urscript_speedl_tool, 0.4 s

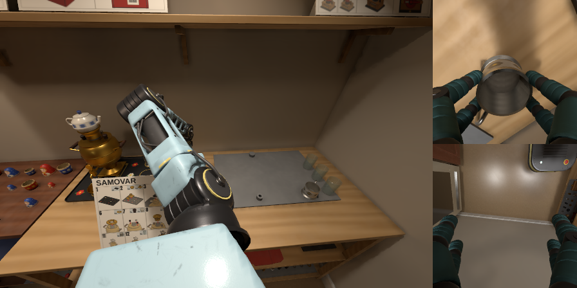R 373 248 -498, 0 100 0, -21 0 98, 112, tips 19 -66 131, 19 66 131, -19 66 131, -19 -66 131. L -170 561 602, -9 99 7, -80 -11 59, 50, tips 19 32 130, 19 -34 131, -19 -34 131, -19 33 131. Base. Head 78 36. Camera 1458, 0 59 81, 100 0 0

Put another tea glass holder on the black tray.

speedl(in_tool([0.003, -0.003, 0.001, 0.00, -0.01, 0.00]), a=5) # right
rq_move(0) # right
set_thumb([0.000, 0.000, 0.000]) # right
set_index([0.000, 0.000, 0.000]) # right
set_middle([0.000, 0.000, 0.000]) # right
set_ring([0.000, 0.000, 0.000]) # right
speedl(in_tool([0.003, 0.000, -0.002, 0.00, -0.01, 0.00]), a=5) # left
rq_move(175) # left
set_thumb([0.000, 0.000, 0.000]) # left
set_index([0.000, 0.000, 0.000]) # left
set_middle([0.000, 0.000, 0.000]) # left
set_ring([0.000, 0.000, 0.000]) # left
set_base([-0.161, -0.014, 0.141])
set_head([0.00, 0.00])
